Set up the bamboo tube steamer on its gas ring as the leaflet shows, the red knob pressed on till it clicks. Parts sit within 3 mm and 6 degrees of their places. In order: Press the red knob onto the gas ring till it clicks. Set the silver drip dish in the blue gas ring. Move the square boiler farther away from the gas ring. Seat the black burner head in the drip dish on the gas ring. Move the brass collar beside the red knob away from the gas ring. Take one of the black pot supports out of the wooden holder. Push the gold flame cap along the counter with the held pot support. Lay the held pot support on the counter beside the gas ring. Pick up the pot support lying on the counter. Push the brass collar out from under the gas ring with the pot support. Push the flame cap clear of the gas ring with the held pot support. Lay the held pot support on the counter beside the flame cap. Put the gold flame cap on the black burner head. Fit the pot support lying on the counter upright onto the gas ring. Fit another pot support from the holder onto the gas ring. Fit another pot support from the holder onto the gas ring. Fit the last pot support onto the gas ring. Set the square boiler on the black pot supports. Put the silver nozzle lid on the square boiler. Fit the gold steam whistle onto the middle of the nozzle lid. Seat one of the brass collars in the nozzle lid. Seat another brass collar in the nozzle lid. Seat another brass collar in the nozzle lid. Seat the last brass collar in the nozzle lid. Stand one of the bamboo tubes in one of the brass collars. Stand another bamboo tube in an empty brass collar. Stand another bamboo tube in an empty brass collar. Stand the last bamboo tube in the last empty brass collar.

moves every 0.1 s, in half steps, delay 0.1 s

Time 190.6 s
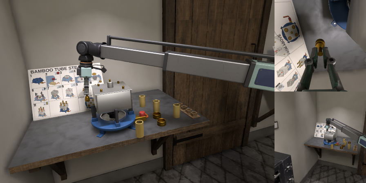C518 R428565478488599496528500404012e458512471

R545380470
R558392461
R570404452
R582420444
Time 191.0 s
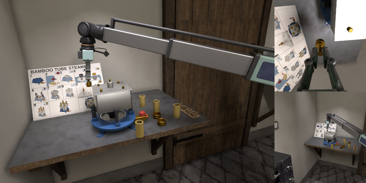C518 R435544473488599496528500404012e465493467

R592434436
R597446433
R597454433
R589470440
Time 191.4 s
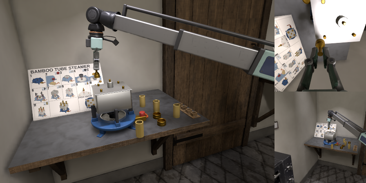C518 R453530461488599496528500404012e484480454

R575488449
R550508466
R527520480
R510518492
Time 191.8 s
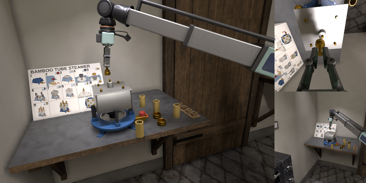C518 R464528453488599496528500404012e493480448

hold
hold
R500500500502500499500
hold
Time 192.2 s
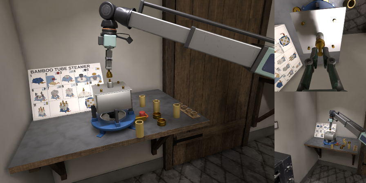C518 R466530452489599496528499404012e495482447

hold
R501506502
R501514502498500501500
R501522502
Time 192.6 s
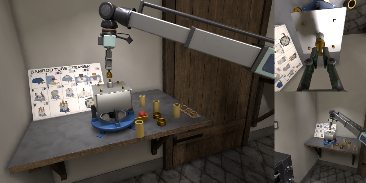C518 R466530452489599497528500404012e494482447

R500522500
R500520500
R500518500
hold
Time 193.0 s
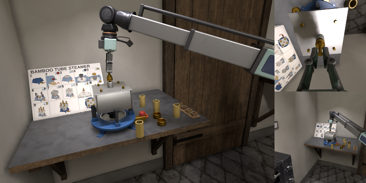C518 R466534453489599496528499404012e495485448

hold
hold
R500502500500500500517
hold
hold
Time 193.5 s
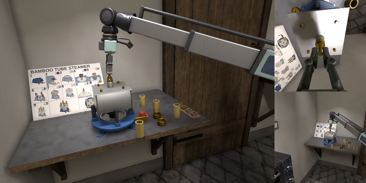C518 R466536453488599496528499404012e495487448

hold
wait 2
R500496500
R500480500
R507468502
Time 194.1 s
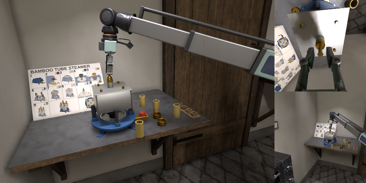C518 R466535453489599496528499404029e495486448

R532476508501496497500
R562500515501490497500
R587534521501484496500
R599560523501480496537
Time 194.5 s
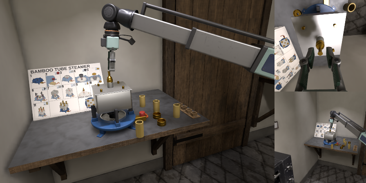C518 R472533454490599496531500405029e502485449

R601576524502478495500
R599582523502474495500
R598584521502472495500
R597584524504472494500
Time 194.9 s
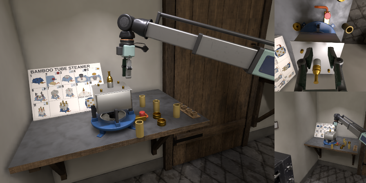C518 R487544458492600496542500409047e514494451

R596584522504472494500
R596586522504472494500
R593590523504472494500
R585594519504474494500
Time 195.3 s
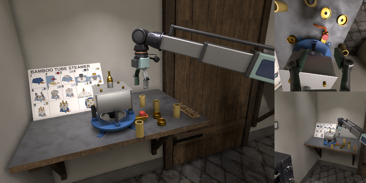C518 R504559462496600497557500418066e529508453

R574600517504476494500
R560606515503480497500
R544600510503484497500
R528590507502490499500
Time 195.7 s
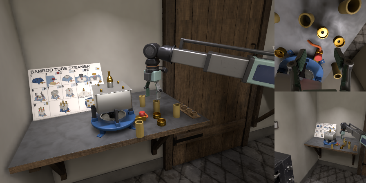C518 R519578465499600499570500428066e542527455

R516568503502494499500
R507548502
R503526501
hold
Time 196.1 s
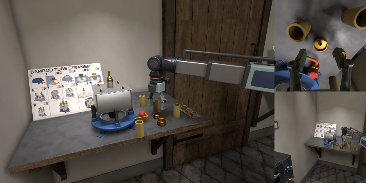C518 R521589466500600500572500431066e544535455

hold
hold
R499514498
R499528498499500498500
